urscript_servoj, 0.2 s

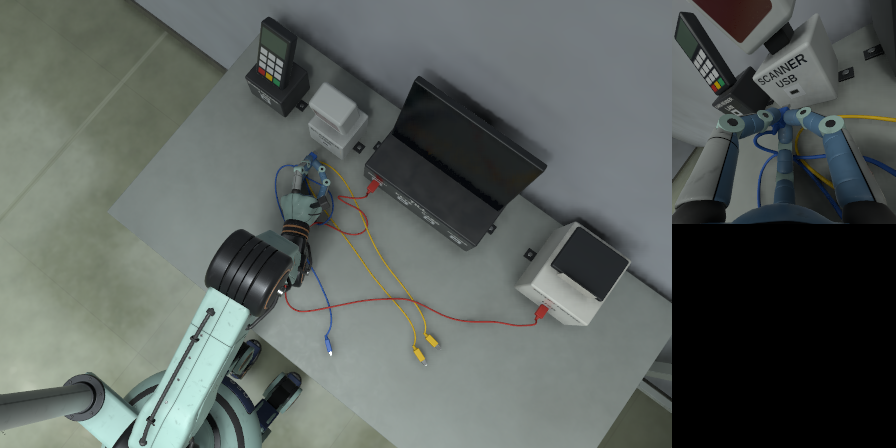R joints -7 57 117 -19 -80 157, 593 165 46, 88 45 -16, 4 -41 -91, 6, tips 0 -13 146, 8 4 144, -9 7 146. Torso joints 308. Base. Camera 375 -106 1199, 12 12 -99, 61 -79 -2
servoj([-0.1303, 1.0023, 2.0422, -0.3388, -1.3984, 2.7438])
rq_move(244)
set_thumb([0.000, -0.013, 0.146])
set_index([0.008, 0.004, 0.144])
set_middle([-0.009, 0.007, 0.146])
set_torso([0.308])
set_base([0.000, 0.000, 0.0000])

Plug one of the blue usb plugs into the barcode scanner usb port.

servoj([-0.1143, 1.0126, 2.0116, -0.3552, -1.3786, 2.7524])
rq_move(255)
set_thumb([0.000, -0.008, 0.144])
set_index([0.004, 0.002, 0.142])
set_middle([-0.004, 0.002, 0.142])
